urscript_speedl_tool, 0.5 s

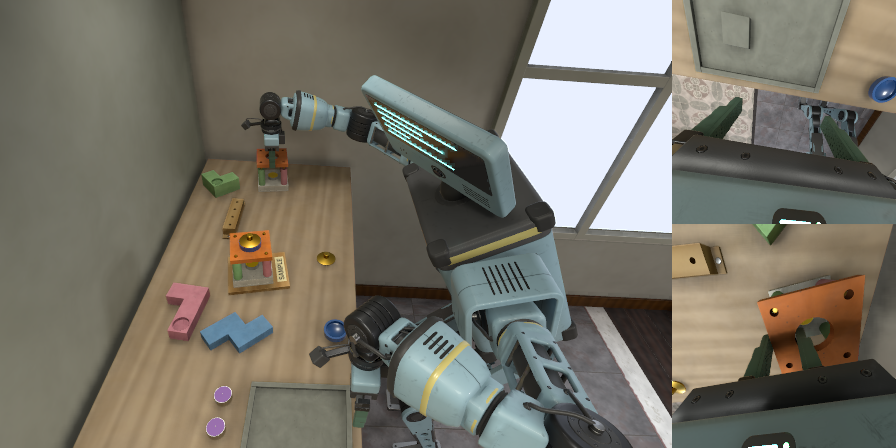R -174 779 1259, 0 100 0, -14 0 99, 33. L 95 747 401, 0 100 0, 5 0 100, 110. Base. Camera 1717, 4 64 77, 100 -7 0

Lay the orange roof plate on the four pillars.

speedl(in_tool([0.001, 0.000, 0.024, 0.00, 0.00, 0.00]), a=5) # right
rq_move(207) # right
speedl(in_tool([0.000, 0.000, 0.000, 0.00, 0.00, 0.00]), a=5) # left
rq_move(0) # left
set_base([0.000, 0.000, 0.000])
